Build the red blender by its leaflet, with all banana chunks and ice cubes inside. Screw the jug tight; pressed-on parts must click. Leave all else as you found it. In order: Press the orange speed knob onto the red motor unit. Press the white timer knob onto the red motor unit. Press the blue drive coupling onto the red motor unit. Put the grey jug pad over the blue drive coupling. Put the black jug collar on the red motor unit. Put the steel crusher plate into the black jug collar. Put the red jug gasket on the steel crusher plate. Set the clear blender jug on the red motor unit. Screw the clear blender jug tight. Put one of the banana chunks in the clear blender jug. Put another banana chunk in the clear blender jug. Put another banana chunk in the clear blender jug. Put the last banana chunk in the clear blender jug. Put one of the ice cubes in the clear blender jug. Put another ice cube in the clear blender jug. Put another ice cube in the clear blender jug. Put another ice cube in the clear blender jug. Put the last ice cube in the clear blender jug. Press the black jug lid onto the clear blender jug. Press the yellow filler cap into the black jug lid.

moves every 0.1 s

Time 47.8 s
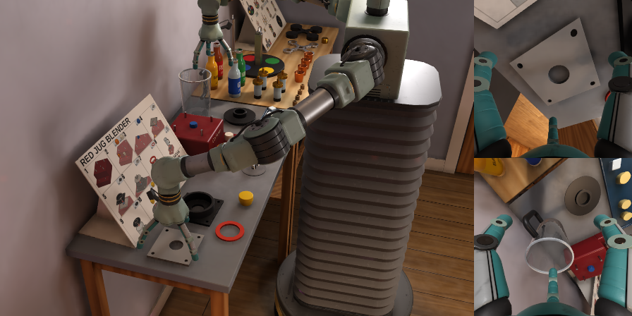C534 R476713735500600500519500402138t500423647i567539647m433539647e545647754 L456763537501600500529500596142t500593641i581454640m420454641e519672526

L501520501t500499500i498501501m501500500
Lt500496502i495502503m505503503
Lt500499500i498501501m500500501
Lt500498501i497502502m502501501
L502498501i500500501m499500500
Lt500497502i497502502m504503503
Lt500496502i497502502m503502502
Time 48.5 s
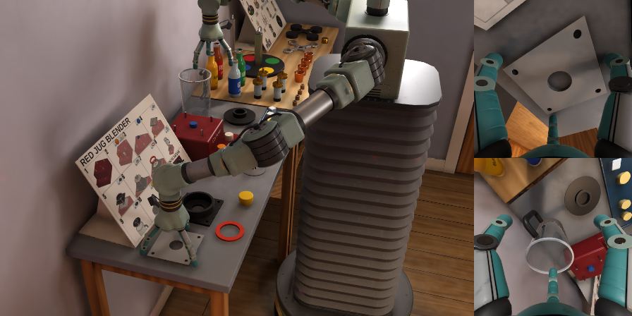C534 R476713735500600500519500402138t500423647i567539647m433539647e545647754 L455767537500600500530500595142t500589643i576456643m423456643e518675528

Lt500496503i495503503m504502503
Lt500497502m504502502
Lt500497502i497502502m504502502
Lt500497501i497502501m505502501
Lt500496501i497502501m504502501
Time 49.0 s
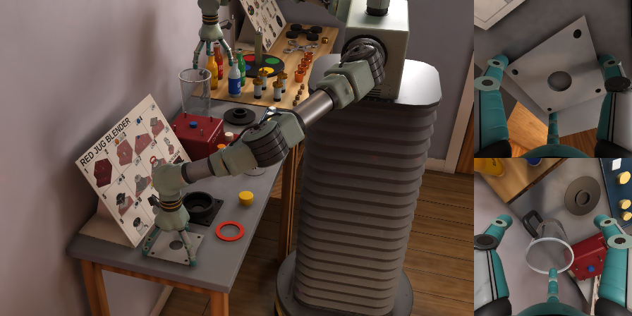C534 R476713735500600500519500402138t500423647i567539647m433539647e545647754 L456767537500600500530500595142t500582646i570459646m430460646e518675528

Lt500496500i495503500m505503500
Lt500499501i496502502m504502502
Lt500495503i491505504m510506504
Lt500489504i484509505m516509505
Lt500488504i483509505m518510505
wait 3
L501484502
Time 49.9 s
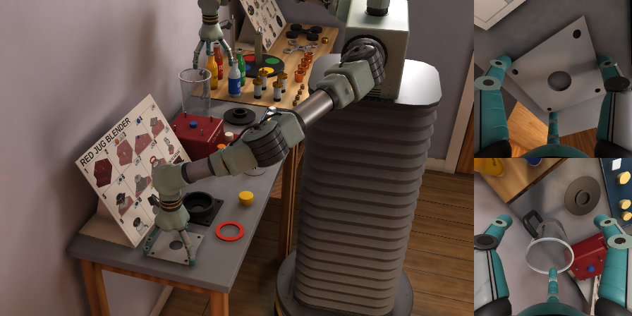C534 R476713735500600500519500402138t500423647i567539647m433539647e545647754 L455767537500600500530500595142t500581647i569461647m432461647e518675528

L501467504
L501449510
L502440519
L503437529
L503439536
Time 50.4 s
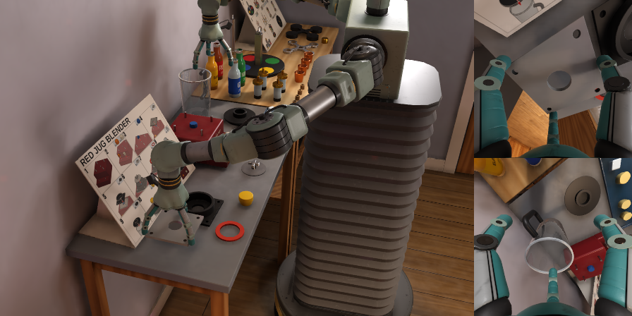C534 R476713735500600500519500402138t500423647i567539647m433539647e545647755 L455749542499600500530500595142t500581647i569461647m432461647e520665523

L503443542
L503446545
L503449549
L503451551
L503454554
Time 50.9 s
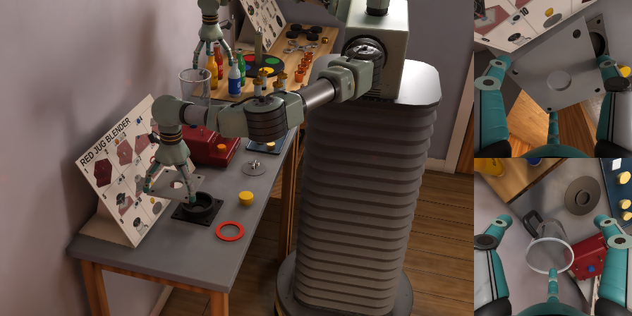C534 R476713735500600500519500402138t500423647i567539647m433539647e545647754 L456727561500600500530500595142t500581647i569461647m432462647e517655525

L503456555
L503458557
L503460558i483508505m517508505
L503463560
L503465561
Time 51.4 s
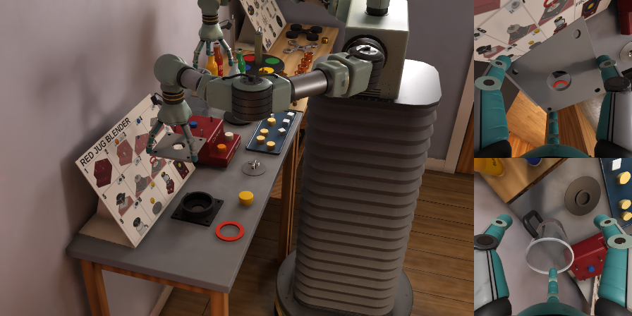C534 R476713735500600500519500402138t500423647i567539647m433539647e545647754 L457710584500600500530500595142t500581647i569461647m432461647e509647536

L504468562
L504469563
L504473564
L503475565501500500500
L504480566
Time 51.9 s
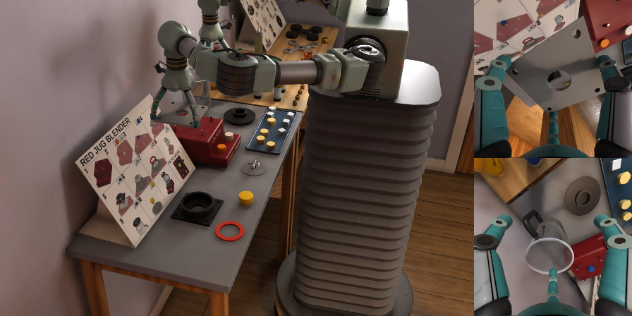C534 R476713735500600500519500402138t500423647i567539647m433539647e545647755 L458698611500600500530500595142t500581647i569461647m432461647e500640555

L504484566m518507504
L504489567
L503495567
L503503567
L504513566
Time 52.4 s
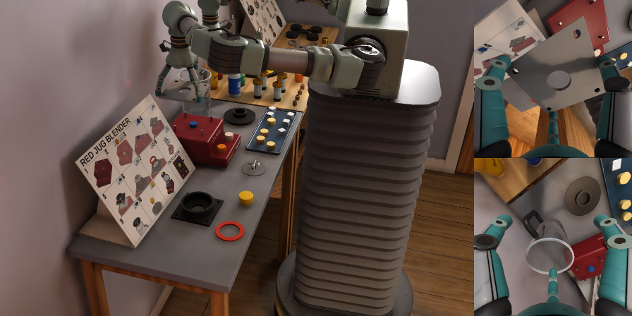C534 R476713736500600500519500402138t500423647i567539647m433539647e545647755 L458695640500600500530500595142t500580647i569461647m432461647e495638579

L504525561
L504535554
L503546543i482507504m517508504
L502554534
L502558522
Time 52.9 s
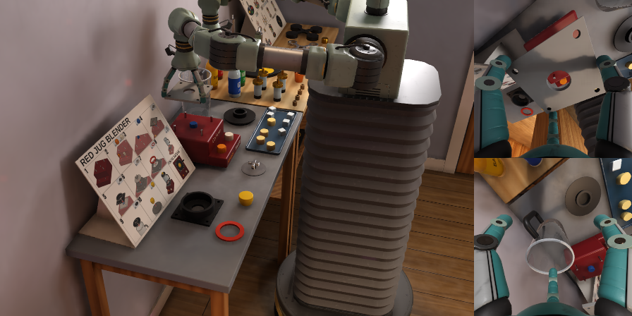C534 R476713736500600500519500402138t500423647i567539647m433539647e545647755 L459710662500600500530500595142t500580647i569461647m432461647e495648601

L502558514
L502550506
L502540502
L501527499e504525507
L502517498e502518508
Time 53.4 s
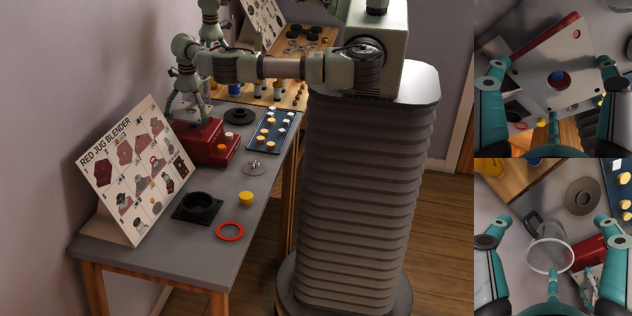C534 R476713736500600500519500402138t500423647i567539647m433539647e545647755 L459731666500600500530500595142t500580647i569461647m432461647e496661606

hold
L502502498
hold
hold
hold
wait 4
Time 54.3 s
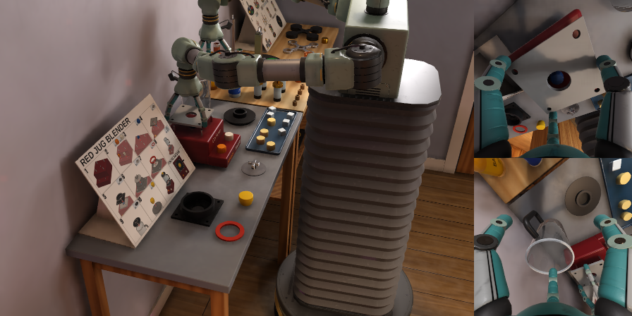C534 R476713736500600500519500402138t500423647i567539647m433539647e545647755 L459733666500600500530500595142t500580647i569461647m432461647e496664606

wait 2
L502499497
L504500496
L505500494
L505500493t500491502i481507504
L504501493500500499500
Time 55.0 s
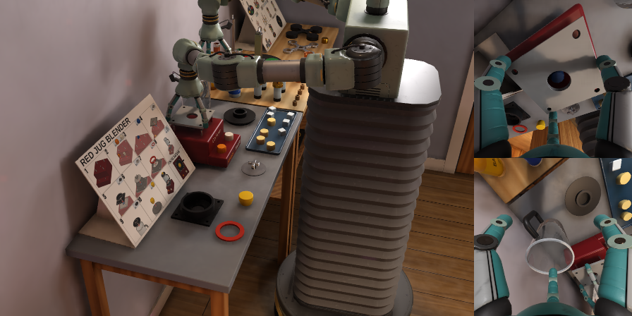C534 R476713736500600500519500402138t500423647i567539647m433539647e545647755 L460734665500600500530500595142t500580647i568461647m432461647e496664604

L504502494
L504503496
L503502497
L502502498
L501502498i482507505m519507504
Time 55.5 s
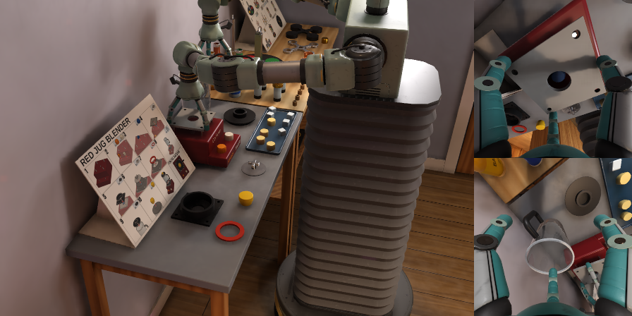C534 R476713736500600500519500402138t500423647i567539647m433539647e545647755 L461736664501600500530500595142t500580647i568461647m431461647e496665603

L501503498
L502504498
L502505498
L502505499
L501505499
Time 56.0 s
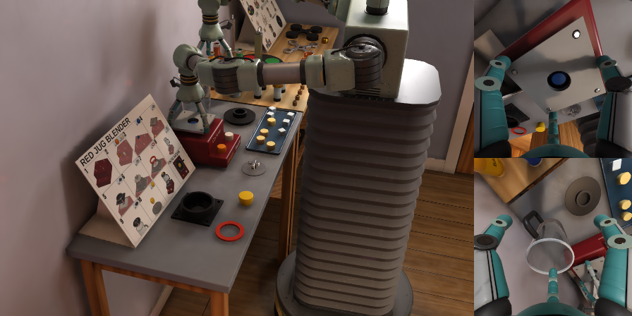C534 R476713736500600500519500402138t500423647i567539647m433539647e545647755 L461738664501600500530500595142t500580647i569460647m432461647e496666603

L501505499
L501505498
L501505498
L501505498
L502504499
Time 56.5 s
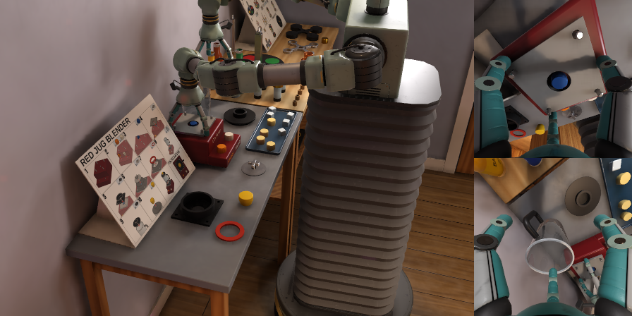C534 R476713736500600500519500402138t500423647i567539647m433539647e545647755 L461741664501600500530500595142t500580647i569460647m432461647e497668604

L502502499
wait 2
Lt500495502i490504503m510504503
L501498498t500499500i499500500m501500500
Lt500501500i501499500m499499500
Lt500503499i502499499m498499500
Lt500504499i503499499m497499499
Lt500507497i506497497m494497497
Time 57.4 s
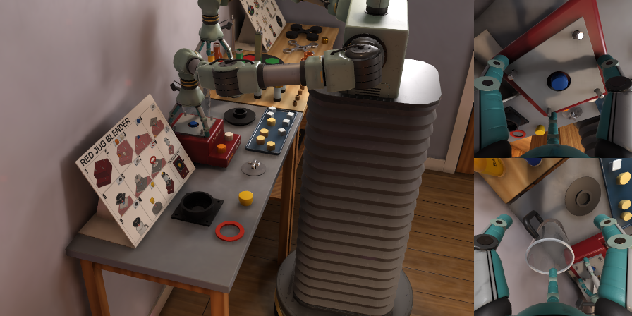C534 R476713736500600500519500402138t500423647i567539647m433539647e545647755 L461742664501600500530500595142t500583646i571459646m429459646e497669604

L502498499t500506497i505497497
Lm496497497
Li502499498
Lm499499499
L501490498t500485503i492505503m508505503
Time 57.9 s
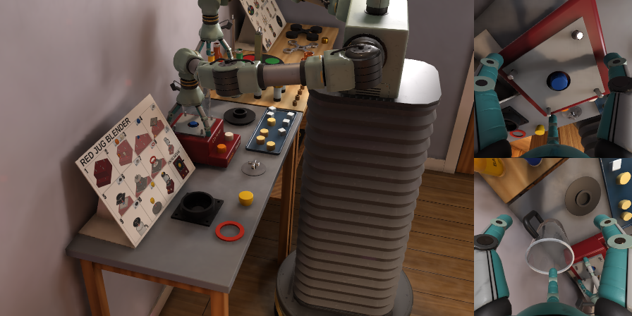C534 R476713736500600500519500402138t500423647i567539647m433539647e545647755 L461742664501600500530500595142t500589643i576456643m424456643e497669604

L501476498t500484504i491505504m509506504
L501458498t500489502m508505503
L501443498t500498500i493504501m507504501
L502436494t500501500
L503434486t500499500i496503500m505503500
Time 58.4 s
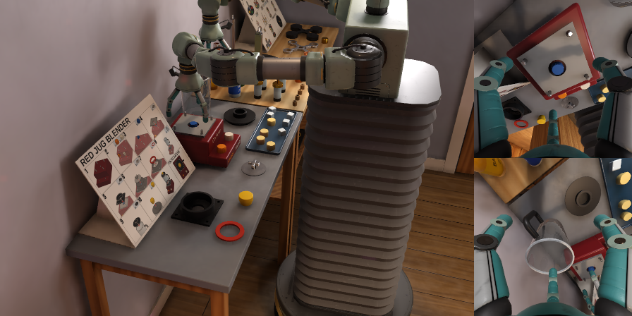C534 R476713736500600500519500402138t500423647i567539647m433539647e545647755 L461725664501600500530500595133t500575646i565463647m436463646e495658602

L504441473i495503500m505503500
L506452458500501500500t500497500
L507467444t500497500m502501500e498484446
L508482435t500496500
L508495432t500498501i496502501m504502501
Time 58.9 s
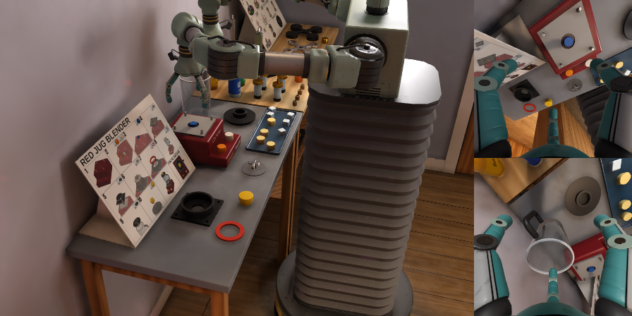C534 R476713736500600500519500402138t500423647i567539647m433539647e545647755 L463707647500600500531500595123t500571647i560466646m440466646e494646582

L508505431t500495502i491505502m509505502
L508512433500501500500t500499500i500499500m499500500
L508517434i503498499m497498499
L508522436i505497499m495497499
L508525437499501499500
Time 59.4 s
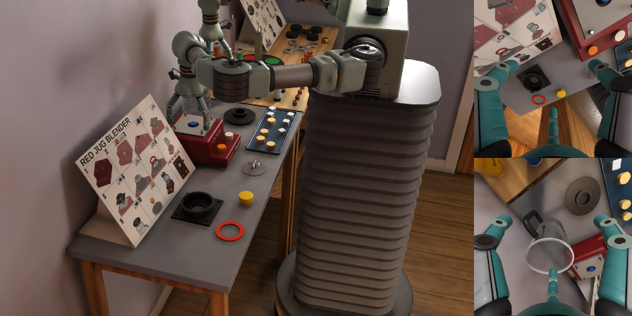C534 R476713736500600500519500402138t500423647i567539647m433539647e545647755 L465712619500600501532499595120t500569647i559466647m441466647e499649556

L507529439
L507532441
L507537443
L507540446
L506544452500501501500
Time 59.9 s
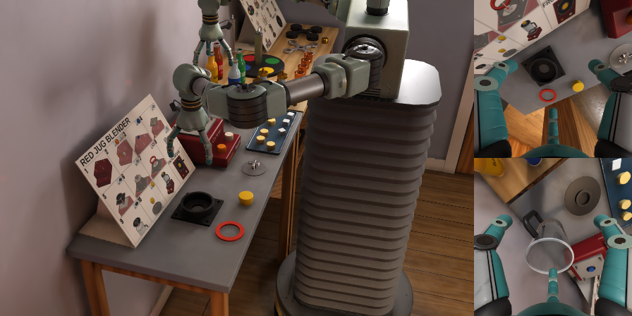C534 R476713735500600500519500402138t500423647i567539647m433539647e545647755 L468726594501600500532500595122t500569647i560465647m440466647e508656537

L506546459
L505544470
L503538481
L502529491
L502521497
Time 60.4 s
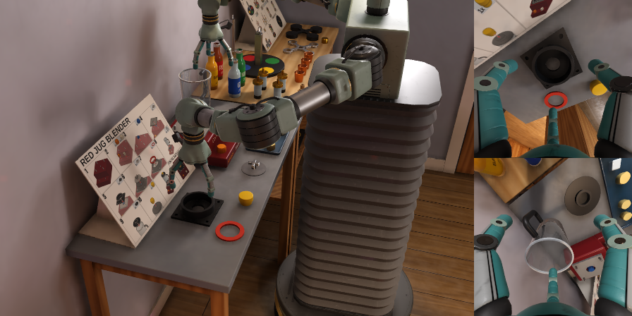C534 R476713735500600500519500402138t500423647i567539647m433539647e545647754 L469744581500600500533500594122t500569647i560465647m440466647e514664530

L502512500
hold
hold
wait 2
L501499500
L501505501
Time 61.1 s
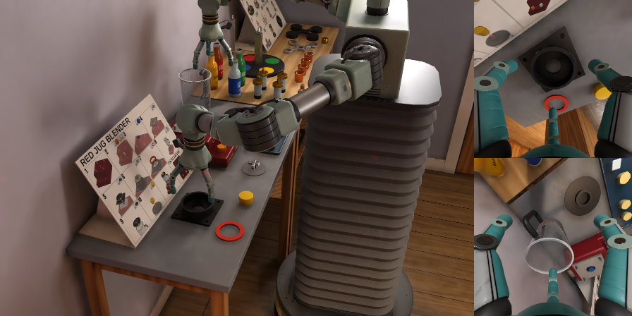C534 R476713735500600500519500402138t500423647i567539647m433539647e545647754 L469748581500600500533500594122t500569647i560465647m440466647e514666530

L501515501
L501526501500499500500
L501532501
L502532500
L502527500
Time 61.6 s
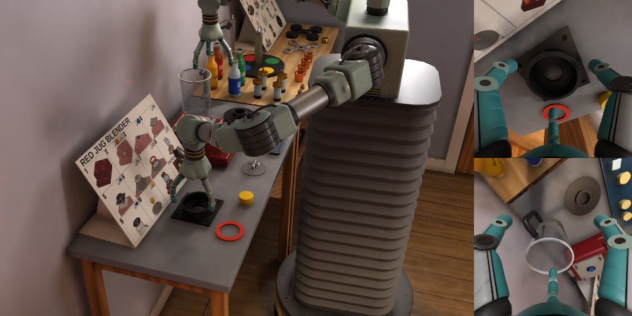C534 R476713735500600500519500402138t500423647i567539647m433539647e545647754 L469758581500600500532500595122t500569647i560465647m440466647e513672533

L501518500500500500500
L501509500
hold
hold
Lt500490500i493504500m507504500
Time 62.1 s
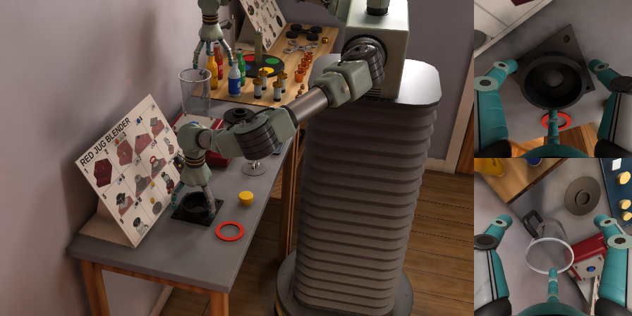C534 R476713735500600500519500402138t500423647i567539647m433539647e545647754 L469763581500600500532500595122t500569647i560465647m440466647e513674534

Lt500487500i490506500m510506500
Li490506500m510506500
Lt500494500i490506500m510506500
Lt500506500i498501500m502501500
Lt500497501i487507500m513507500
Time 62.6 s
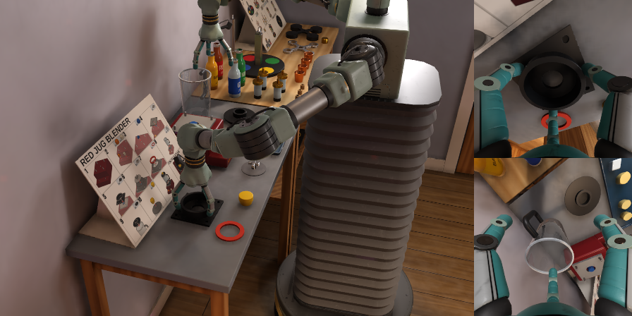C534 R476713735500600500519500402138t500423647i567539647m433539647e545647754 L469763581500600500532500595101t500559647i550471647m450471647e513674534

Lt500486500i476513498m524513498
Lt500479499i471517495m530516495
hold
Lt500481499i472515495
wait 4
L501498502
hold
hold
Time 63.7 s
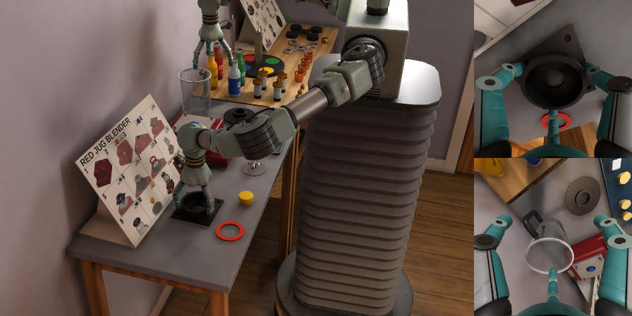C534 R476713735500600500519500402138t500423647i567539647m433539647e545647754 L469763582500600500532500595097t500559647i548473647m452473647e513674534

hold
L501484502
L501468505
L500451512
L499443521
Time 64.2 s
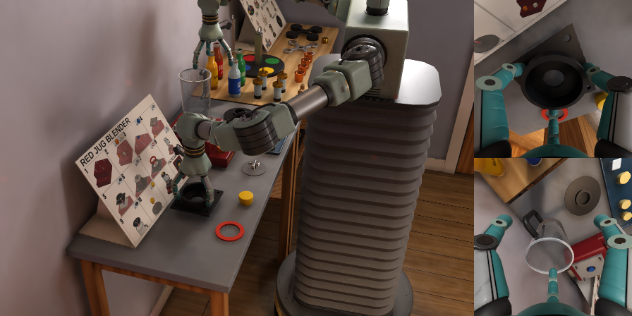C534 R476713735500600500519500402138t500423647i567539647m433539647e545647754 L469753584500600500532500595097t500559647i548473647m452473647e513670533

L498441530
L497442538i471513495m528515495
L497446542
L496448545
L496451547500499500500
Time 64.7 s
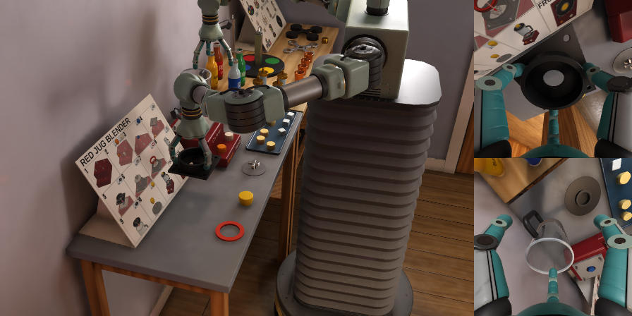C534 R476713735500600500519500402138t500423647i567539647m433539647e545647754 L467730600500600500532500595097t500559647i548473647m452473647e506659540

L496452550
L496455551
L496456553
L496459554500499500500
L495462556
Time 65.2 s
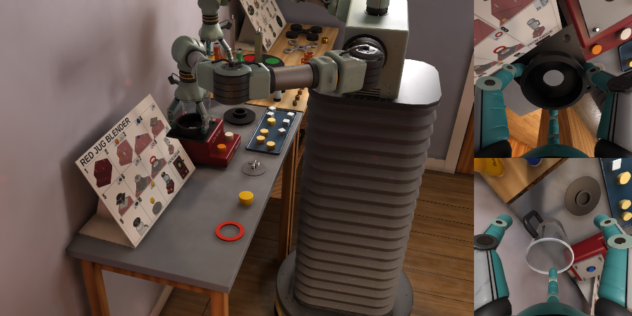C534 R476713735500600500519500402138t500423647i567539647m433539647e545647755 L465712622500600500531500595097t500559647i548473647m452473647e498649557

L495466558
L495469560
L495475562
L495482563500499500500
L494493563
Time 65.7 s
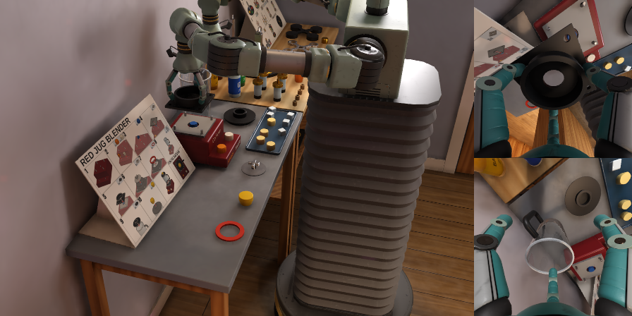C534 R476713736500600500519500402138t500423647i567539647m433539647e545647755 L462702648501600500530500595097t500559647i548473647m452473647e494642582

L494506561e503511570
L495524554
L497540544
L498550529
L500554517
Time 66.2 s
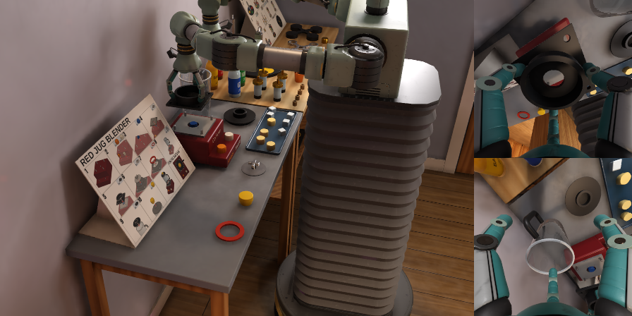C534 R476713736500600500519500402138t500423647i567539647m433539647e545647755 L460715669501600499530500595097t500559647i548473647m452473647e496650607

L500547507
L501538501
L501525499
L502517498
hold
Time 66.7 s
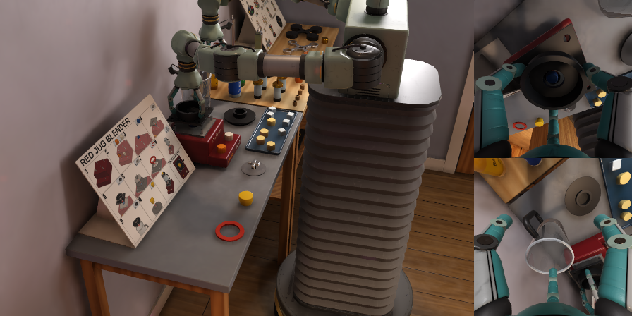C534 R476713736500600500520500402138t500423647i567539647m433539647e545647755 L459729670501600500530500595097t500559647i548473647m452473647e497660611

hold
hold
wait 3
L502499497i472515495m529514495
L502499496
hold
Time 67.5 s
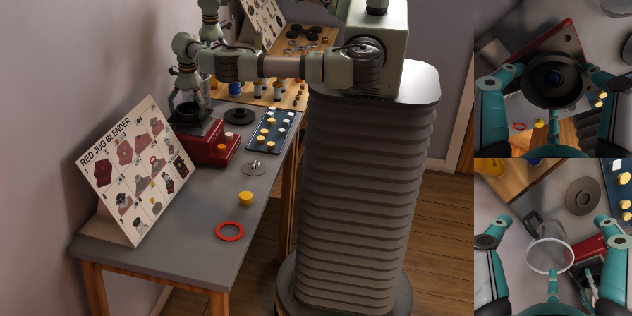C534 R476713736500600500519500402138t500423647i567539647m433539647e545647755 L459730670500600500530500595097t500559647i548473647m452473647e497661610

hold
hold
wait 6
L503498497
L504498495
L505499493
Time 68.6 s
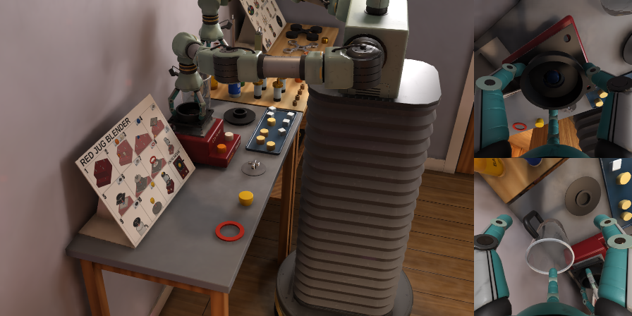C534 R476713736500600500519500402138t500423647i567539647m433539647e545647755 L460730669500600500530500595097t500559647i548473647m452473647e497661609

L506499493501499500500
L506499492
L506500493
L504501494
L503503496i471513495
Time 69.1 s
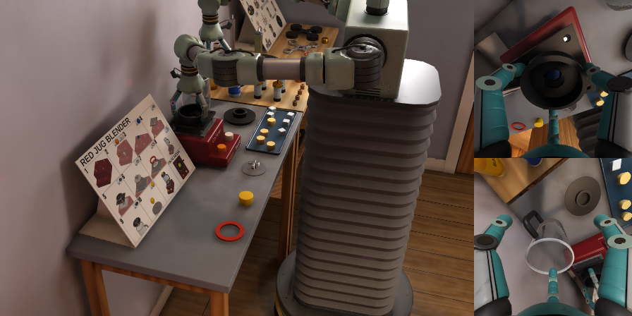C534 R476713736500600500519500402138t500423647i567539647m433539647e545647755 L462731667500600500529499596097t500559647i548473647m452473647e496661605

L502503498
L502503499
L501503499
L501504498
L501505499
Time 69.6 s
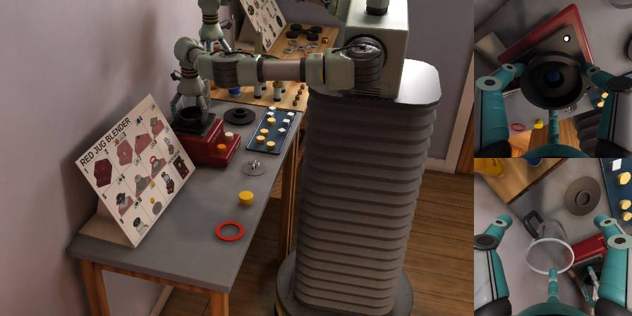C534 R476713736500600500519500402138t500423647i567539647m433539647e545647755 L462733666501600500529499596097t500558647i548473647m452473647e496663605

L501505499
L501505499
L502505498
hold
L502501499
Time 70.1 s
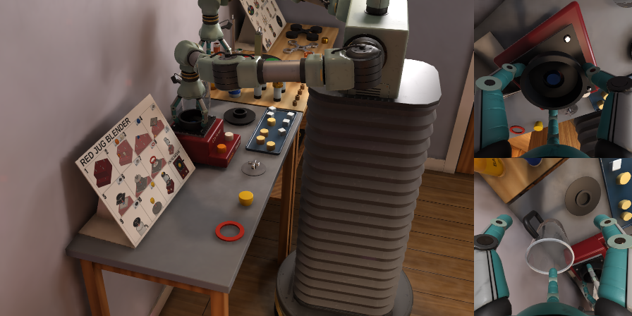C534 R476713736500600500519500402138t500423647i567539647m433539647e545647755 L462736666501600500529500596097t500558647i548473647m452473647e496664605

L501499499
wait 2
Lt500483500i476511497m524513497
Lt500486500i479509498m521511498
Lt500498503i491503503m509504503
Lt500513502i507495504m493495504
Lt500522499i516490501m484490501
L502501498t500518498i521488498m480488498
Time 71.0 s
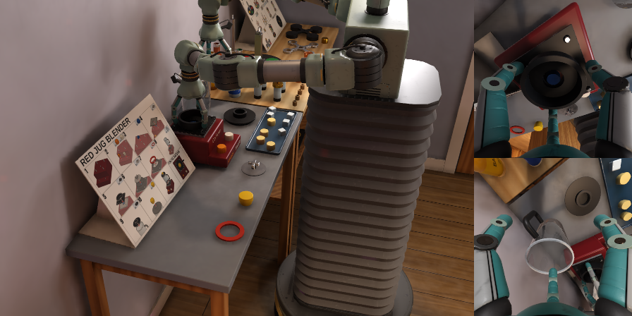C534 R476713736500600500519500402138t500423647i567539647m433539647e545647755 L462736667500600500529499596116t500570649i555468650m445468650e496665606

Li516491496m484491496
Lt500505498
Lt500502500
Lt500503499
Li501500500
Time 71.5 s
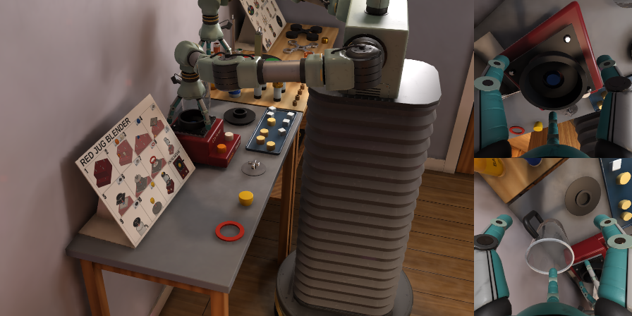C534 R476713736500600500519500402138t500423647i567539647m433539647e545647755 L462736667501600500529499596142t500581647i570459646m429459646e496665605

L502494498t500492499i495503500m505503500
L503482497t500487500i489506500m511506500
L510472494t500488500i490506500m510506500
L525470485t500492500i491506500m510506500
L541477476t500494500i490506500m510506500e494493460
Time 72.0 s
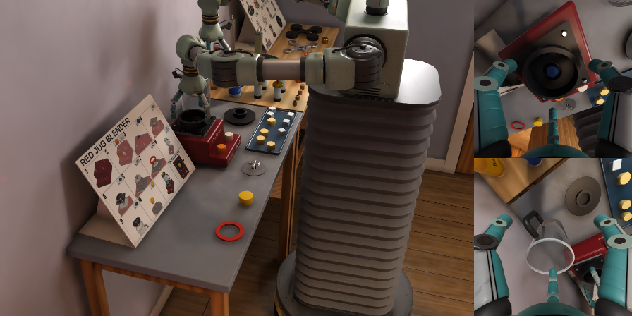C534 R476713736500600500519500402138t500423647i567539647m433539647e545647755 L464729665500600501529499596121t500568647i559466647m441466647e495660601

L552488469500499500500t500495500i490506500m510506500
L556497467t500495500i490506500m510506500
L557506468t500494500i490506500m510506500
L557512468t500493500i490506500m510506500
L556516469t500492500i490506498m510506498
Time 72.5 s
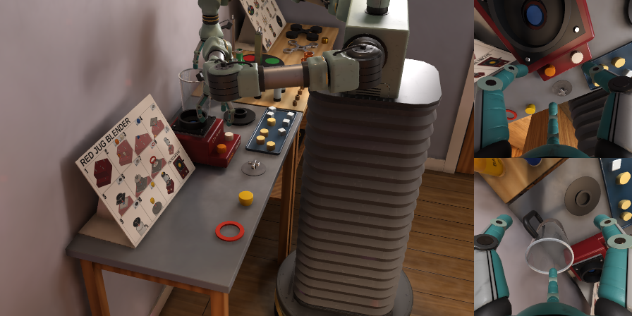C534 R476713736500600500519500402138t500423647i567539647m433539647e545647755 L487729652500600501528499596091t500559647i544475647m456475647e494662582

L554519469499499500500t500491500i490506494m510506494
L553523470t500491500i490506490m510506490
L551526472t500491500i490505488m510505488
L545530475t500489494i496502494m504502494
L537531479t500488490i497501495m503501495
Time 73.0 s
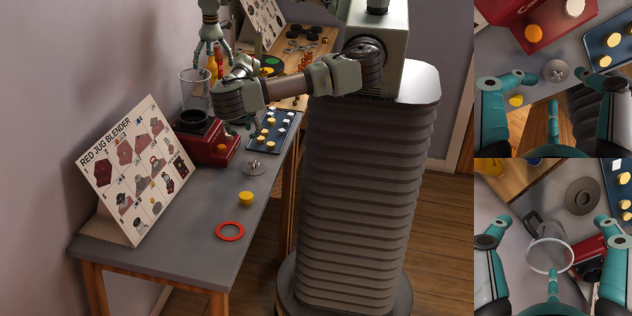C534 R476713736500600500519500402138t500423647i567539647m433539647e545647755 L508739640499600500527500596058t500544646i529483635m471483634e496670572

L525530486t500488488m501501498
L515526492t500491495i496502497m504503497
L506520496t500502502i500501500m500501500
L502513498t500501500m499500500
L501507499t500498497i499501500m501500500
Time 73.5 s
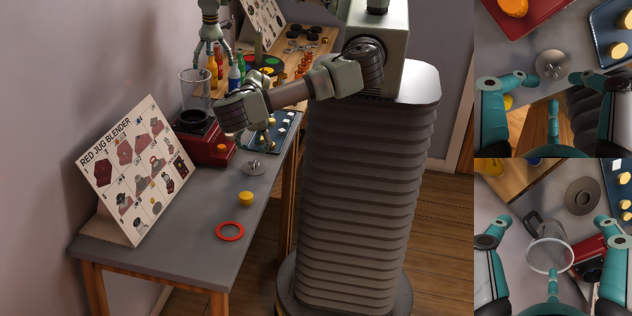C534 R476713736500600500519500402138t500423647i567539647m433539647e545647754 L515749637500600500527500596049t500535638i527485632m473485632e499678570

Lt500492496i492504496m508504496
Lt500499498i500499500m500499500
Lt500501498
hold
hold
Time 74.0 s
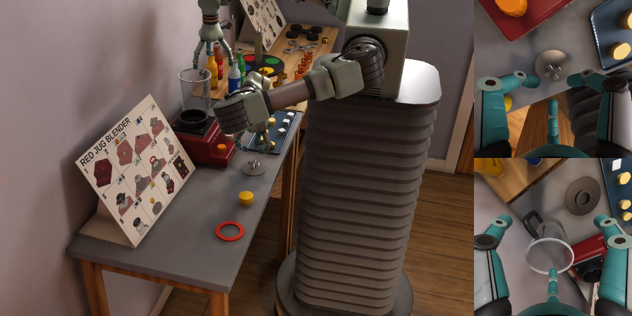C534 R476713736500600500519500402138t500423647i567539647m433539647e545647754 L515750637500600500527500596047t500532633i527484632m473484632e499678570

hold
L500499501i501500500
hold
hold
hold
L501510499500498500500e503511498
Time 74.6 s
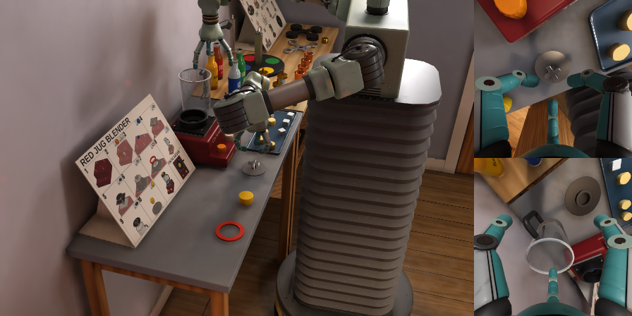C534 R476713736500600500519500402138t500423647i567539647m433539647e545647754 L514750637500600500527500596048t500532632i528484632m473484632e499678570

L501521499500497500500e506519498
L501532498500496500500
L500534498
L501530499
L501524499
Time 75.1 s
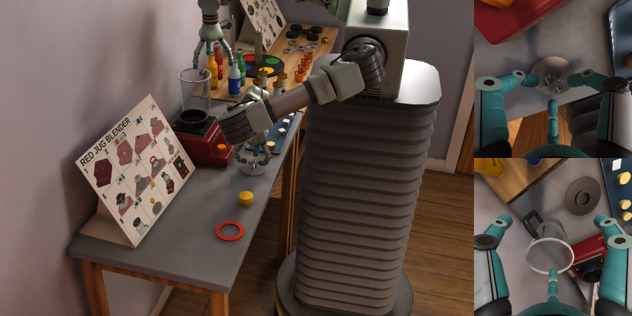C534 R476713736500600500519500402138t500423647i567539647m433539647e545647754 L514763637500600500524500597048t500532632i528484632m473484632e502687570

L501514500
hold
hold
Lt500496500i496502500m503502500
Lt500488500i490506500m510506500
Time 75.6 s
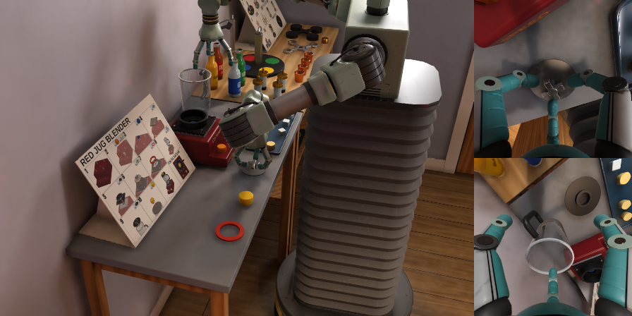C534 R476713736500600500519500402138t500423647i567539647m433539647e545647754 L514766637500600500524500597044t500530633i526485633m474485632e503689570

Lt500489500i490506500
Lt500489500i490506500m510506500
Lt500500499i499501499m501502499
Lt500497496i496503495m504504495
Lt500494494i493506493m507507493
